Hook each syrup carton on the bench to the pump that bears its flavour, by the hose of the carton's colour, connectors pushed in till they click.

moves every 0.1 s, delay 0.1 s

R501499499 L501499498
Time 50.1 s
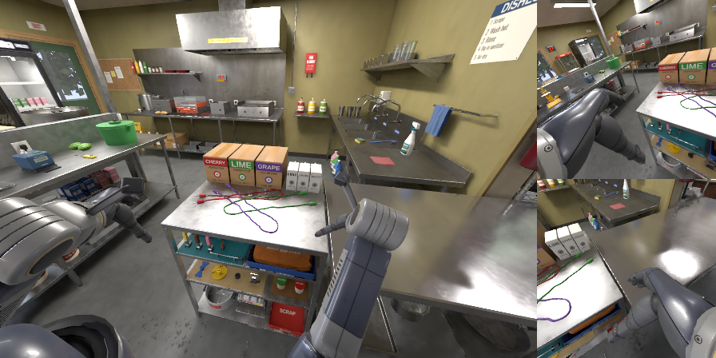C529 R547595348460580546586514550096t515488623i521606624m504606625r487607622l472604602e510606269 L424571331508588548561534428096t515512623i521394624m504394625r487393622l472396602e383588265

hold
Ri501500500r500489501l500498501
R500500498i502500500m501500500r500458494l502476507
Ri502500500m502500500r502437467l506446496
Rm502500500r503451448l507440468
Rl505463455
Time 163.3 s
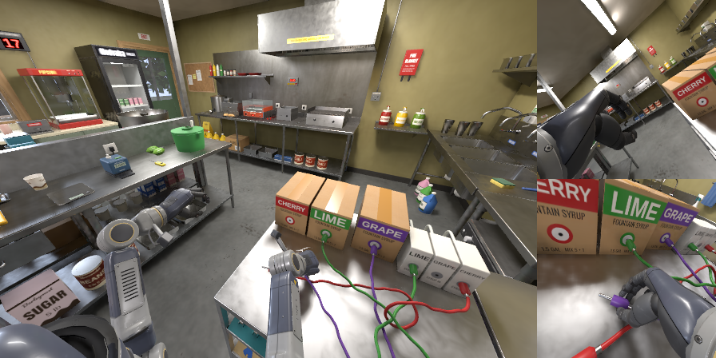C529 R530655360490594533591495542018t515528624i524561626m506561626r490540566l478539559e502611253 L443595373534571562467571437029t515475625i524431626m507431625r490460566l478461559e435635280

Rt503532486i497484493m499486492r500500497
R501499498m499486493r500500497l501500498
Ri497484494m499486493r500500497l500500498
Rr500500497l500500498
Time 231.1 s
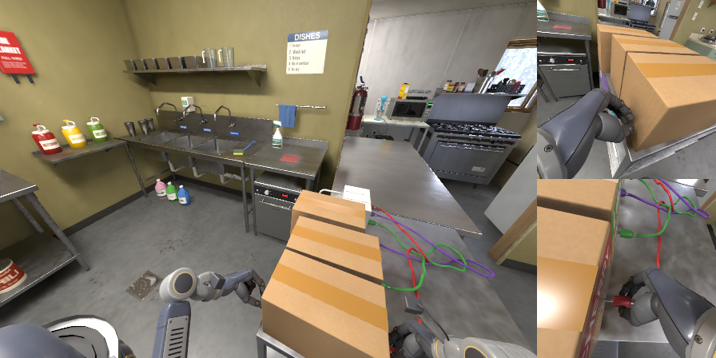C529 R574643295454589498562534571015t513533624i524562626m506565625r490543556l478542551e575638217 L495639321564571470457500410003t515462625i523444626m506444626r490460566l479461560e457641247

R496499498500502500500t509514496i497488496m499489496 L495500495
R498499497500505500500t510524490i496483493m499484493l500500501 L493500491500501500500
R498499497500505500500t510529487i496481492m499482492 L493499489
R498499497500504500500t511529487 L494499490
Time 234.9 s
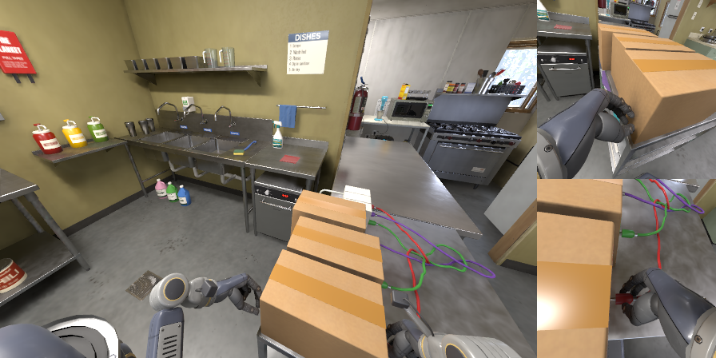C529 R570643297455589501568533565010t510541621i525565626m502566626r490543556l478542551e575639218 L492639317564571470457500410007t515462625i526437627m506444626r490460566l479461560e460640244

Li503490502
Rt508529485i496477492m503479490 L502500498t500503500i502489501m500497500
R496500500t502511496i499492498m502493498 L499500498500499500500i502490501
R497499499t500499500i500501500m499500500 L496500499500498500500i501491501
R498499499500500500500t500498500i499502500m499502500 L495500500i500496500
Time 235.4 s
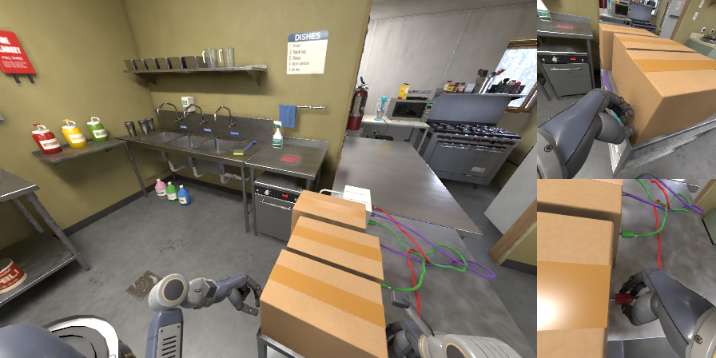C529 R570643297454589501568534566013t511539621i525567626m502568627r490543556l478542551e574639218 L491639317564571471459500409015t515465625i527429628m506441626r490460566l479461560e460640243

R499499500t500497500i499503500m499502500 L495500500i498505499
R501499501500496500500t500497500i499503500m500503500 L496502499i497511498
R502500501500491500500i500503499m500503499 L498505497i498511498
R504500501501486501500i500501499e516495499 L500506496
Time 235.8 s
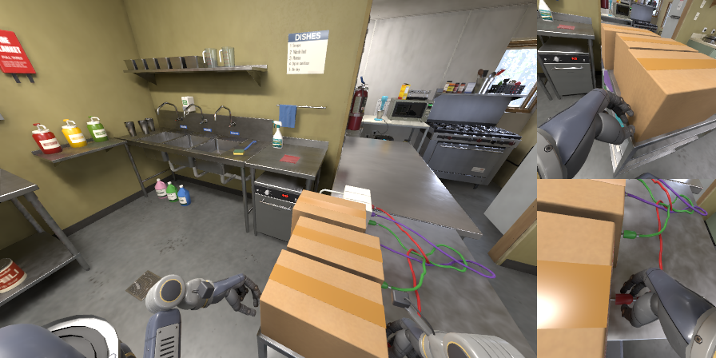C529 R571643297455589499565534568019t510536621i524570626m501571627r490543556l478542551e576638218 L490639317564571471459500409011t515465624i524437627m506441626r490460566l479461560e461640243

R505501501501482501500t502495501i500499499m502498499r500498502l500498502e520493499 L500506495
R506501501500481501500t502495501i500499500m502496500e519492501 L501504496
R504500501500482501500t502495501r500500502 L501501498
R502499501501489501500t500498500r500500501l501500501
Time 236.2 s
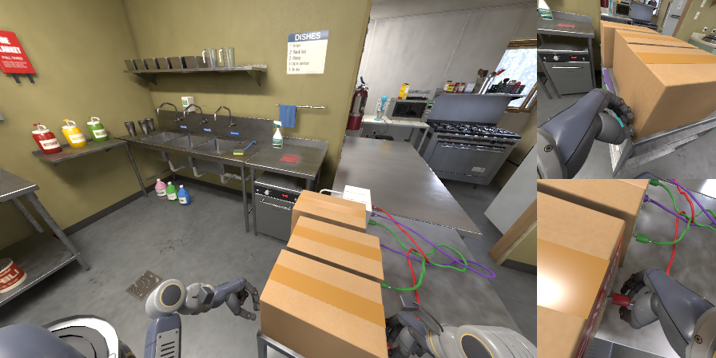C529 R573643297455588486541534584024t512530622i524570626m503568626r490541558l478540553e585635219 L490642316564571471459500409009t515465625i524441626m506441626r490460566l479461560e462640240

Rt500499500i500499500r500500502l501500501
Rt501499501m501500500l501500503
Rr500500502
Rt501499501i500499500m502500500r500500502l500500503
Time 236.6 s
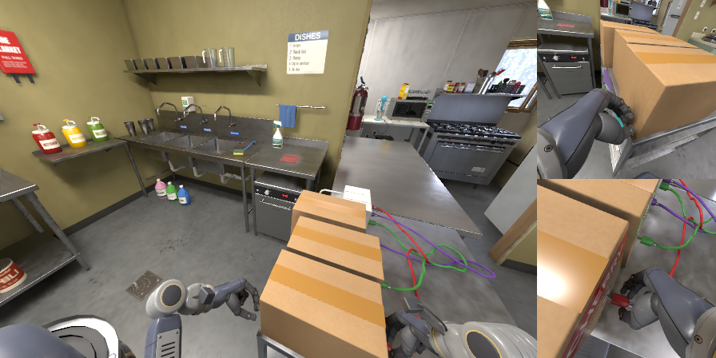C529 R573643297455588485538534586025t513529623i524569626m504568626r490541560l479540555e586634219 L490642315564571471459500409009t515465625i524441626m506441626r490460566l479461560e462639240

Rt501498501r500500502
Rt502498501r500500502l500500502 L501499500
Rr500500502
Ri499499500m501499499r500500502l501500502
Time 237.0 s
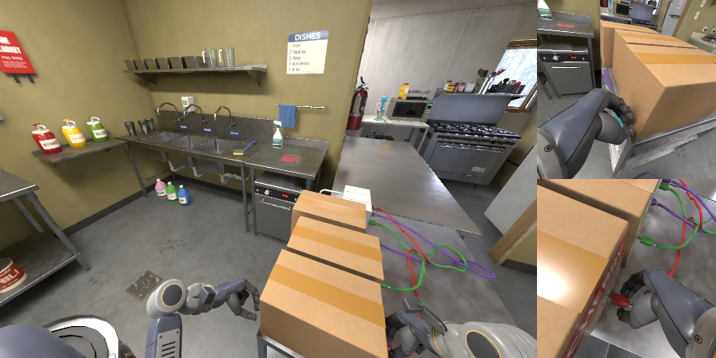C529 R573643297455588485539534586027t515526624i524568626m506568626r490541563l478540558e585634219 L490641316564571471459500409009t515465625i524441626m506441626r490460566l479461560e462640240

Rr500500502 L500500499
hold
Rr500499501
R500499499499500499500t500505500i500494500m500496500r500499501
R500499500499499497500
R500499500499499497500t500505500i500494500m500496500
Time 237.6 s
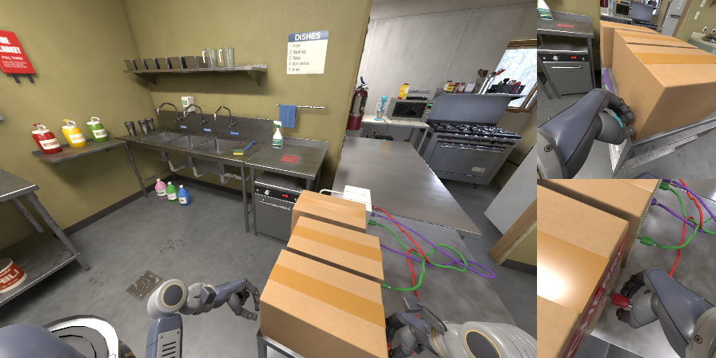C529 R573643297456589484539534586021t515529624i523564626m507565625r490540566l479540559e587634219 L490641316564571471459500409009t515465625i524441626m506441626r490460566l479461560e462639240

R499499499499500498500t500505500i500499499m500496500l500499500
Rt500500499m500496500
Rt500502499i500497499m499500500
Rt501514496i499491498m499495498r500500499l500500499
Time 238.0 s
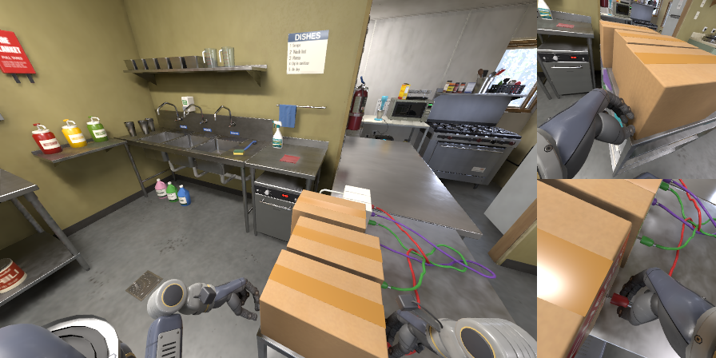C529 R573643297459590483539534585018t515530624i524563625m506562626r490540566l478539559e587634220 L490642316564571471459500409009t515465625i524441626m506441626r490460566l479461560e462639240

Rt503526491i498486496m499490495r500500497l501500497
Rt503529489i497484495m500487494
Rt503529488i497483494r500500497l501501497
Rr500500497l501501497
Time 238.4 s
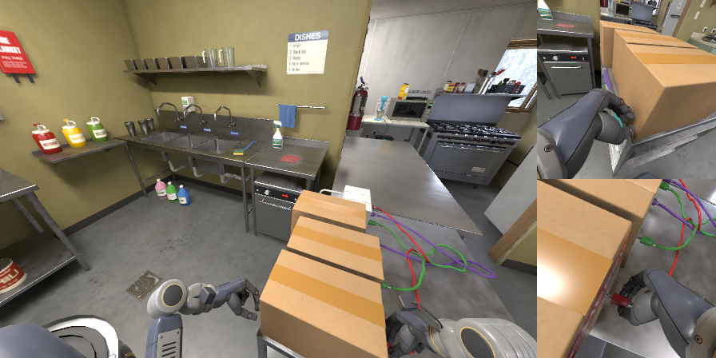C529 R573643297459589483539534585013t515533624i523562626m506560625r490540563l479539556e587634220 L490641316564571471459500409009t515465625i524441626m506441626r490460566l479461560e462639240

Rt505540479i497476490m499482491 L500500499
R498500498t506544474i496474488m499480489r500500497l500500498 L501500498
R495499497t506547471i492473487m498479488l500500498 L503499498
R492498498t506549469i489474488m500480488r500501497 L504499498
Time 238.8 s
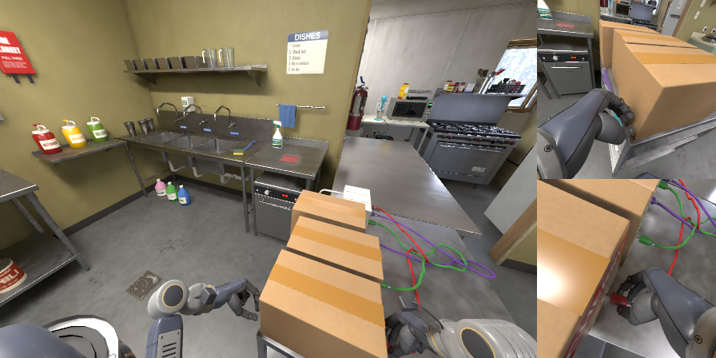C529 R573643297459590484540534585010t516534624i527562626m502556623r490540559l479540553e586634220 L491642315564571471459500409009t515465625i524442625m506441626r490460566l479461560e462639240

R491499498t507547471i492471487m502481490l500501498 L505499497500500499500
R488499498t507547470m501481489 L506499496
R485499500 L508500495
R482499502t506547470i492468486m500478488r500501499l500501499 L508500494
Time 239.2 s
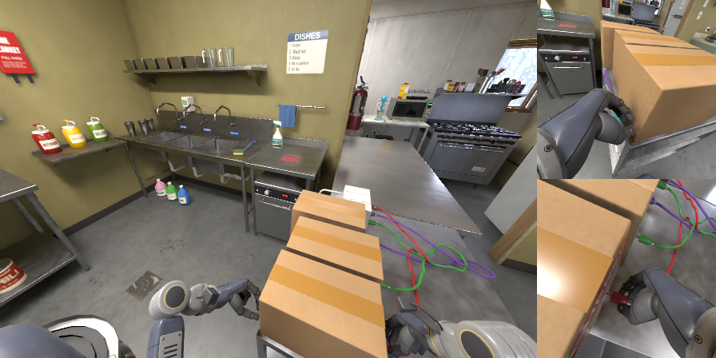C529 R573643296460590484542534584010t517536624i527563626m505558624r490541557l478541552e586634219 L492641316564571472461500408007t515465625i522445624m506441626r490460566l479461560e462639239

R481499502 L508500493i502494503
R480500500 Li503493503
R479501500t507547470i493468485r499502499 Li503491503
R478500499 L507500492i504490503
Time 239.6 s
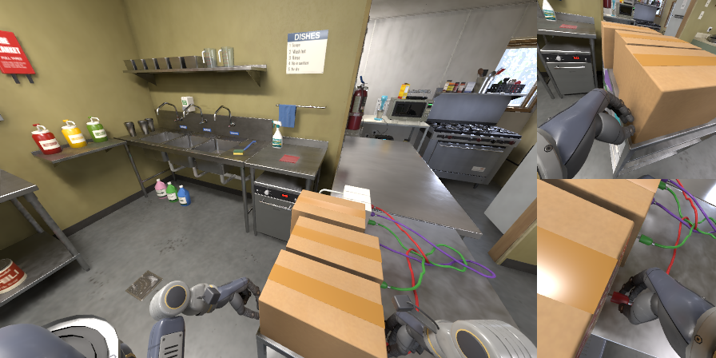C529 R572643297460590484543534584010t515537623i525564627m503559624r490542556l478542551e585634220 L492641316564571473461500408006t515465625i522447624m506441626r490460566l479461560e462639239

R478499500 Li504489504
R481498502 Li505488504
R488498501 L506499493i505487504
R489500502 Li505486504
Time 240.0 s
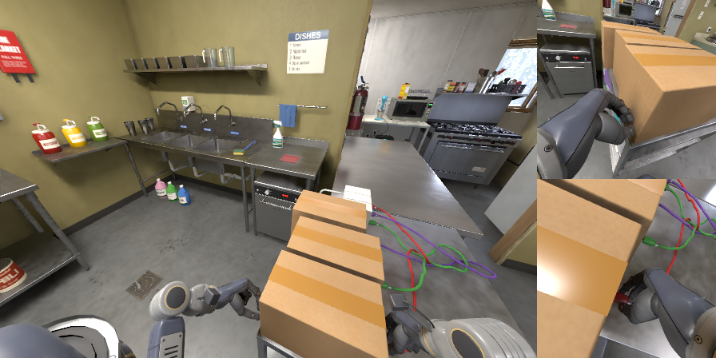C529 R570642297460590484542534584009t516538623i526565627m503558624r490543556l478542551e586634221 L492641315564571472461500408006t515465625i523447624m506441626r490460566l479461560e462639238

R491501502 L503499495i505485504
R496501501 L497499497i505483504
R498501500 L496499499i505483504
R498501500
